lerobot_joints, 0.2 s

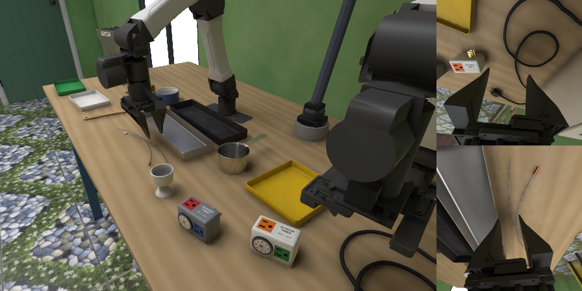R joints -1 15 104 64 92 92, 383 -270 851, -4 -4 -100, 100 -6 -4, 37. L joints 0 22 79 77 89 3, 397 293 916, 4 -1 -100, -4 100 -1, 75. Camera 754 360 1217, -61 -62 -50, -71 70 -1
{"right_j1.pos": -1.3, "right_j2.pos": 14.7, "right_j3.pos": 103.7, "right_j4.pos": 64.0, "right_j5.pos": 92.2, "right_j6.pos": 92.1, "right_grip.pos": 49, "left_j1.pos": 0.5, "left_j2.pos": 22.0, "left_j3.pos": 79.1, "left_j4.pos": 76.6, "left_j5.pos": 89.4, "left_j6.pos": 2.8, "left_grip.pos": 100}

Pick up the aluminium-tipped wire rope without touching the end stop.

{"right_j1.pos": -1.3, "right_j2.pos": 14.5, "right_j3.pos": 103.9, "right_j4.pos": 63.8, "right_j5.pos": 92.2, "right_j6.pos": 92.3, "right_grip.pos": 41, "left_j1.pos": 0.5, "left_j2.pos": 22.0, "left_j3.pos": 79.1, "left_j4.pos": 76.6, "left_j5.pos": 89.4, "left_j6.pos": 2.8, "left_grip.pos": 100}
